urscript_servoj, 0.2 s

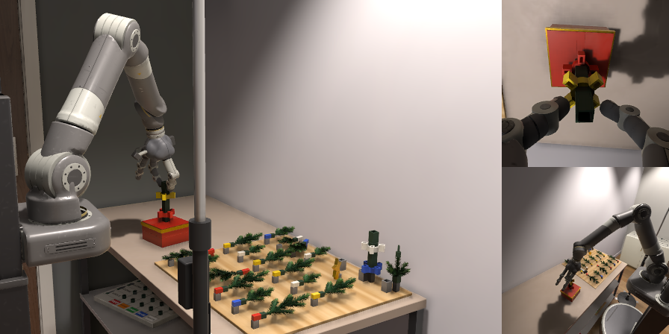R joints -25 28 26 104 -37 45 -51, 488 420 965, 21 14 -97, -25 96 8, 35, tips 0 -31 176, 30 115 165, 0 28 178, -30 113 166. Torso joints 738. Base. Camera -204 -1408 1436, 48 85 -21, 87 -49 1
servoj([-0.4318, 0.4907, 0.4603, 1.8146, -0.6397, 0.7864, -0.8875])
rq_move(196)
set_thumb([0.000, -0.031, 0.176])
set_index([0.030, 0.115, 0.165])
set_middle([0.000, 0.028, 0.178])
set_ring([-0.030, 0.113, 0.166])
set_torso([0.738])
set_base([0.000, 0.000, 0.0000])

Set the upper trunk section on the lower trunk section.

servoj([-0.4286, 0.4877, 0.4620, 1.8141, -0.6380, 0.7899, -0.8923])
rq_move(195)
set_index([0.030, 0.124, 0.158])
set_ring([-0.030, 0.123, 0.158])
set_base([0.000, 0.000, 0.0001])
